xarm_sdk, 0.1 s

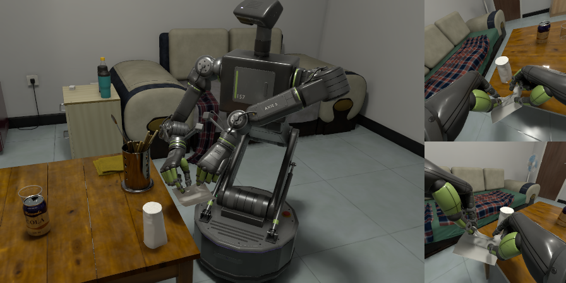R 541 -73 686, 28 57 -77, 96 -17 22, 9, tips 15 30 124, 15 64 126, 6 43 74, -10 41 66, -21 39 60. L 540 -21 724, -2 -29 -96, -99 11 -1, 0, tips 14 -40 125, 16 -52 126, 7 -45 64, -11 -42 57, -22 -41 52. Camera 1427 360 1323, -84 -33 -43, -39 92 5
right.set_servo_cartesian([541.5, -72.7, 685.6, 163.8, -36.8, 89.6])
right.set_gripper_position(81)
right.move_thumb(14.8, 29.8, 124.1)
right.move_index(15.2, 64.5, 125.6)
right.move_middle(6.5, 43.4, 74.4)
right.move_ring(-9.7, 40.6, 65.8)
right.move_little(-21.4, 39.1, 59.6)
left.set_servo_cartesian([539.8, -21.3, 724.0, -179.5, -17.1, -96.4])
left.set_gripper_position(0)
left.move_thumb(14.3, -39.7, 125.2)
left.move_index(16.4, -52.2, 125.8)
left.move_middle(6.7, -44.8, 64.4)
left.move_ring(-10.5, -41.9, 57.3)
left.move_little(-21.9, -41.5, 52.2)

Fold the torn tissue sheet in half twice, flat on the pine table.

right.set_servo_cartesian([543.1, -76.2, 695.6, 161.4, -36.5, 91.0])
right.move_thumb(14.8, 29.7, 124.1)
right.move_index(15.0, 64.9, 125.6)
right.move_middle(6.5, 43.3, 74.4)
right.move_ring(-9.7, 40.6, 65.9)
right.move_little(-21.1, 39.2, 59.3)
left.set_servo_cartesian([541.2, -17.7, 721.8, -179.5, -17.1, -96.4])
left.set_gripper_position(5)
left.move_thumb(15.2, -51.3, 122.0)
left.move_index(17.8, -43.7, 123.1)
left.move_middle(6.7, -44.5, 65.0)
left.move_ring(-10.5, -41.8, 57.4)
left.move_little(-21.3, -40.6, 52.9)
